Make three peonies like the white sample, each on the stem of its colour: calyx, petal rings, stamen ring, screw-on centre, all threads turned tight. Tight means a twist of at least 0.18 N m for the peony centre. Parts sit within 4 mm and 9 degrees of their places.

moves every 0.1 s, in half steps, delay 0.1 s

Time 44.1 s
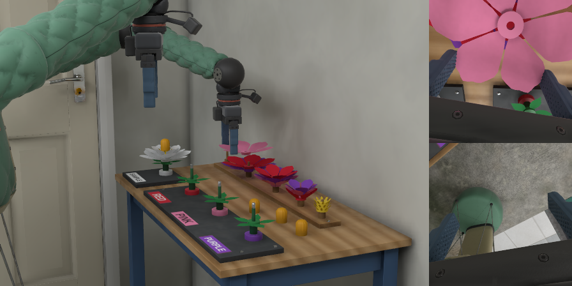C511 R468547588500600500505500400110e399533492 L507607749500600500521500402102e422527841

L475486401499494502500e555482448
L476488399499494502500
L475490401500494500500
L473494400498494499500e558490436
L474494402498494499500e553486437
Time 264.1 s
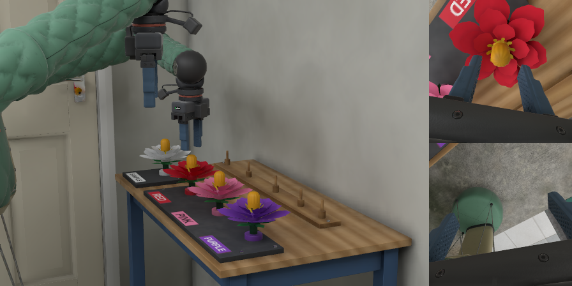C511 R468546588500600500505500400110e399534492 L481597722500600500557500582046e429535837

L497436503e498470495
L497454501
L499468502
L499482502
hold
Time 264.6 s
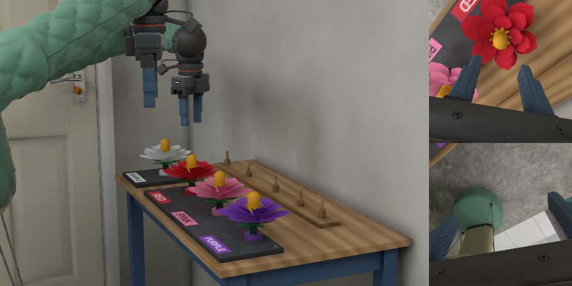C511 R468547588500600500505500400110e399534492 L481582722500600500557500582046e428528836

hold
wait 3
L497500501
hold
hold
hold
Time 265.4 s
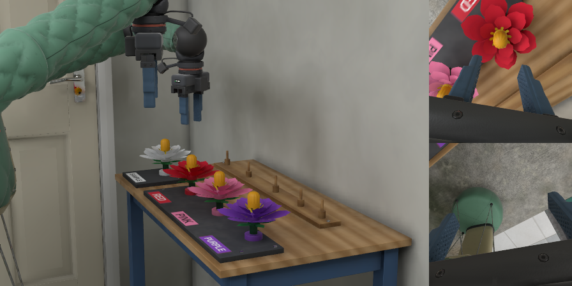C511 R468547588500600500505500400110e399534492 L481582722500600500557500582046e428528836

hold
hold
hold
hold
hold
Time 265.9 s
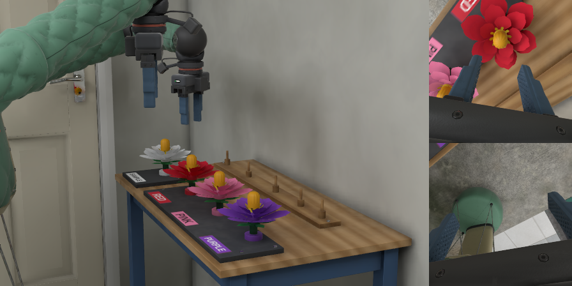C511 R468547588500600500505500400110e399534492 L481582722500600500557500582046e428528836

hold
hold
hold
hold
hold
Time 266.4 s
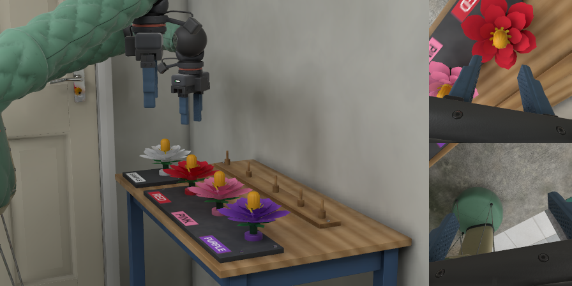C511 R468547588500600500505500400110e399534492 L481582722500600500557500582046e428528836

done
